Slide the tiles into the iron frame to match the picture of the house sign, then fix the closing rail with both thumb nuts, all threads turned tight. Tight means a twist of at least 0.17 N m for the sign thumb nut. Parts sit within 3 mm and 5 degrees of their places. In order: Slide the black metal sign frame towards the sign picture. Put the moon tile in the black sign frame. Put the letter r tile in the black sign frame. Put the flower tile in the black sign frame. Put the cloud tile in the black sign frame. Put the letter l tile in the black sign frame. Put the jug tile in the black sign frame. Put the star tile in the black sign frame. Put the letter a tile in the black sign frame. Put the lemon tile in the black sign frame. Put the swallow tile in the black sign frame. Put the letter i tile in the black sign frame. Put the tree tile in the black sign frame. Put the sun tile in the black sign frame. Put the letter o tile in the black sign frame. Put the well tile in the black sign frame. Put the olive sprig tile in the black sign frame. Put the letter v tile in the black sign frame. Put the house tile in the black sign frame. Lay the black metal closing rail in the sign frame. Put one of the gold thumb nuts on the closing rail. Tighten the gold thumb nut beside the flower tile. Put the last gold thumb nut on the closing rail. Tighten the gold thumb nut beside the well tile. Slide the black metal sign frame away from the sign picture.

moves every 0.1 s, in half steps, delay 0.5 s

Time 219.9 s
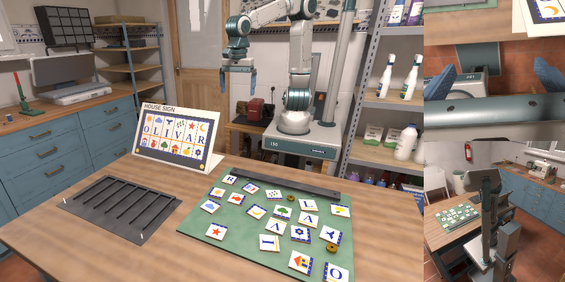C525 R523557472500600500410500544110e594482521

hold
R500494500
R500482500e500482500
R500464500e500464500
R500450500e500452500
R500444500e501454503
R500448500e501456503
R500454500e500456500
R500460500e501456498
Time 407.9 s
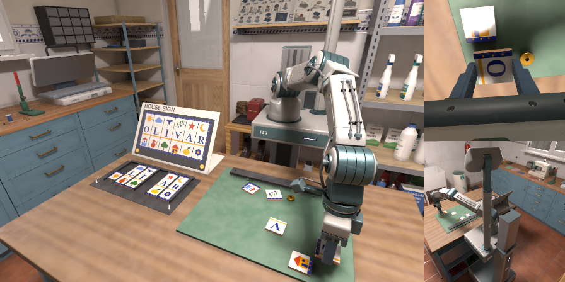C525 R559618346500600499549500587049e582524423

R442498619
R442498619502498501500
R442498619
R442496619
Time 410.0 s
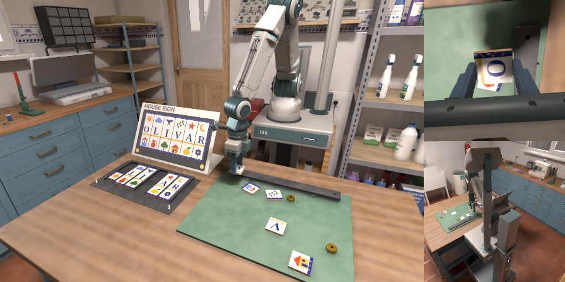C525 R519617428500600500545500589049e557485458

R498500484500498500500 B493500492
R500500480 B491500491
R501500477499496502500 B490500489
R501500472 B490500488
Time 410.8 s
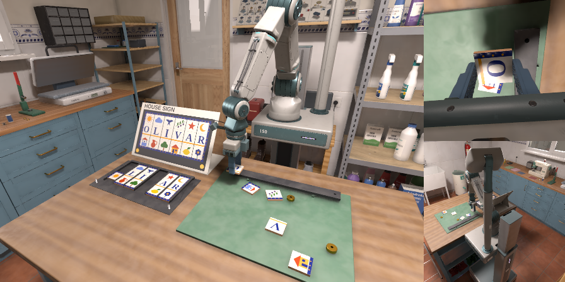C525 R517616429500600500547500588049e558486460

R503500456500494500500 B485500483
R504500454500494500500 B484500482
R506498455500494500500 B483500481
R507500453500494500500 B482500481
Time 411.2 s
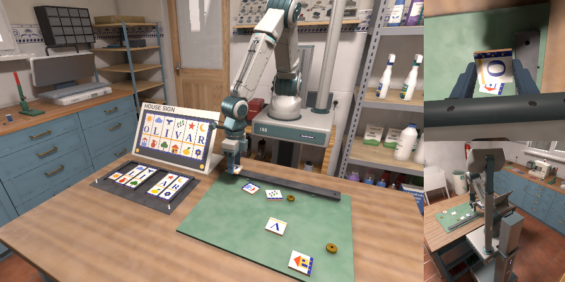C525 R516616430500600500547500588049e558488463

R506500450500494500500 B482500480
R506500448500492500500 B482500480
R507500447498492499500 B482500480
R509500447498492499500 B482500480
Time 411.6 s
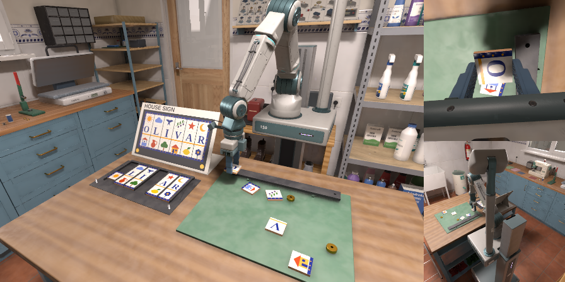C525 R515617430500600500548500588049e559491466

R509500447500492500500 B481500480
R510498446499492502500 B481500480
R511500448499492502500 B482500480
R510498450498492499500 B483500480
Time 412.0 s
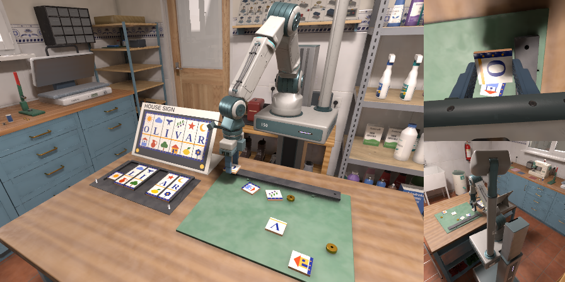C525 R514617431500600500548500588049e561495470

R508502449501492498500 B483500481
R510500450500494500500 B483500482
R512500451500492500500 B484500483
R513500453500492500500 B485500483
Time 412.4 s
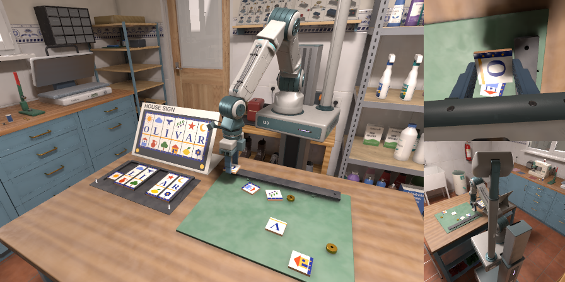C525 R514616431500600500548500588049e563498474

R510500456500494500500 B486500484
R510500461499494502500 B487500485
R512498462498494499500 B488500487
R511500463498494499500 B489500489
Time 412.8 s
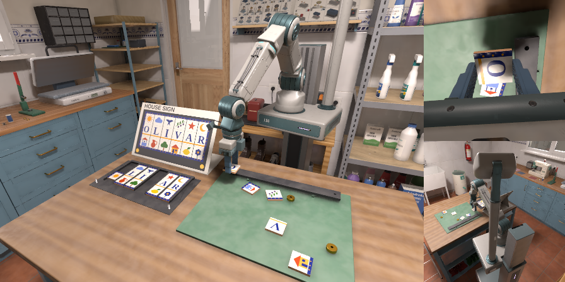C525 R515616431500600500548500588049e564503477

R509500467500494500500 B490500490
R510500472 B491500491
R511498474500496500500 B493500492
R509500478500496500500 B494500494
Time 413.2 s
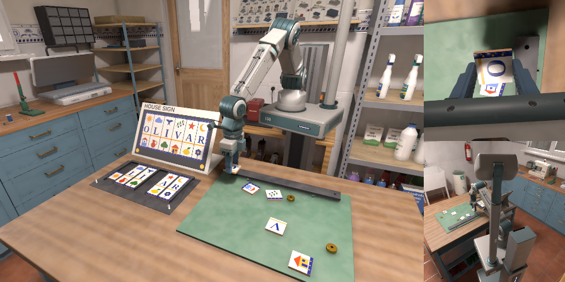C525 R515616430500600500548500588049e565506480

R508500482500496500500 B496500495
R508500486 B497500497
R508498490500498500500
R510500496500498500500
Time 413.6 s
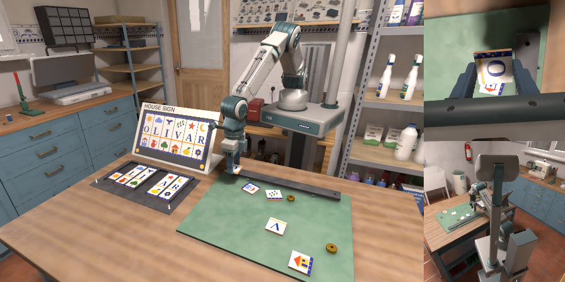C525 R516616429500600500547500588049e567509481

R512500498 B500500500
R509500499500498500500 B500500499
R505500498 B500500497
R505500498 B500500495
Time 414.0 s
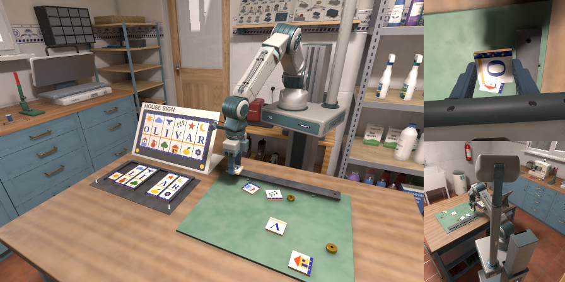C525 R517616428500600500546500589049e568510482

R505500498 B500500493
R506498496500498500500 B500500492
R508498492 B500500491
R513500490500496500500 B500500490
